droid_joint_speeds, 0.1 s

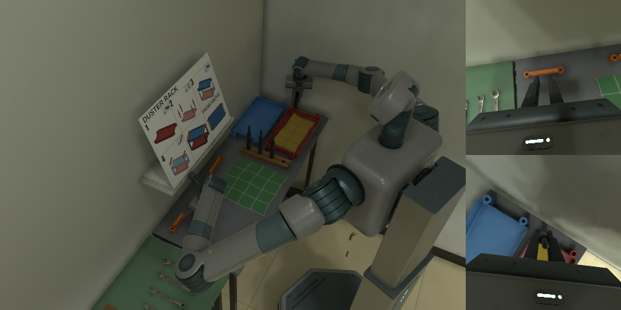R joints 70 37 -79 53 64 -72 65, 788 -467 80, 18 -19 -96, -72 -69 0, 19. L joints 36 58 -55 121 30 -83 76, 583 381 94, 48 19 -85, 35 -93 0, 20. Torso joints 783. Base. Camera -320 914 1474, 53 -45 -72, -66 -75 -1

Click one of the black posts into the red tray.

[0.00, 0.00, 0.00, 0.00, 0.00, 0.00, 0.00, 0.69, 0.00, 0.00, 0.00, 0.00, 0.00, 0.00, 0.00, 0.84, 0.000, 0.000, 0.000, 0.00]
